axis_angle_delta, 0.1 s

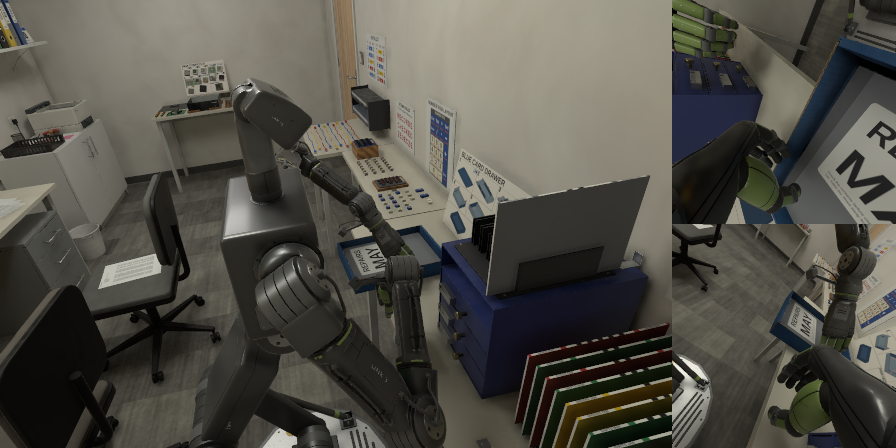R 261 37 113, 0 1 -100, 4 100 1, 32, tips 15 23 124, 21 70 126, 4 71 125, -13 71 122, -27 73 109. L 382 279 75, 57 22 -80, -4 97 24, 36, tips 15 -22 125, 21 -72 125, 4 -72 125, -13 -72 121, -28 -75 109. Base. Camera 59 -716 834, 11 86 -50, 98 -19 -10

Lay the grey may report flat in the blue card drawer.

right position: 0.0 0.0 0.0; gripper: 3.2; middle: 0.0 0.0 0.0; little: 0.0 0.0 0.0
left position: 0.0 -0.8 1.0; rotation: -0.61 -0.66 -0.43 0.2; gripper: 3.5; thumb: 0.0 0.0 0.0; index: 0.0 0.0 0.0; middle: 0.0 0.1 0.0; ring: 0.0 0.1 0.0
base: 0.0 0.0 0.0
